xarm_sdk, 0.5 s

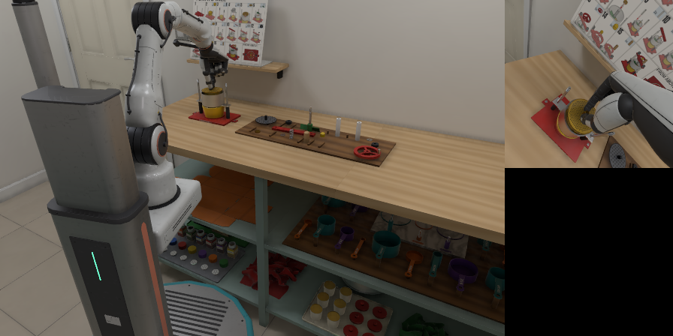R 774 69 1019, -1 0 -100, 100 -1 -1, 0, tips 22 53 176, 23 80 178, 9 64 90, -14 60 79, -31 59 73. Base. Camera -795 -582 1495, 84 25 -48, 27 -96 -3
arm.set_servo_cartesian([773.6, 68.9, 1019.2, -179.6, 0.2, 89.3])
arm.set_gripper_position(0)
arm.move_thumb(21.7, 52.5, 176.1)
arm.move_index(23.1, 79.8, 177.8)
arm.move_middle(9.2, 64.2, 89.8)
arm.move_ring(-14.0, 60.0, 79.4)
arm.move_little(-31.2, 59.5, 72.6)
base.move(0.0, 0.0, 0.0)

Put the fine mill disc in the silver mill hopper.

arm.set_servo_cartesian([774.8, 67.5, 1012.6, -180.1, 0.3, 89.3])
arm.set_gripper_position(4)
arm.move_thumb(23.6, 69.6, 170.6)
arm.move_index(25.7, 63.4, 171.9)
arm.move_middle(9.2, 63.6, 89.8)
arm.move_ring(-14.4, 59.7, 79.3)
arm.move_little(-30.7, 59.5, 72.6)
